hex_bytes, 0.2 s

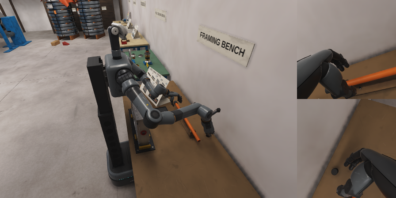R 415 822 798, 21 66 72, 21 69 -69, 55, tips 17 11 123, 27 83 125, 6 82 124, -13 40 67. L 224 806 1078, 28 95 -10, -88 22 -43, 55, tips 17 -11 124, 27 -82 125, 6 -82 125, -16 -83 121. Base. Camera 984, -2 57 82, 100 3 0

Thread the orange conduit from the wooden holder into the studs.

8318038916F06FC7056B88008008008008008008008008008008008008A87E28FF8AA74495A6D8800800800800800800800800800800800800800800800
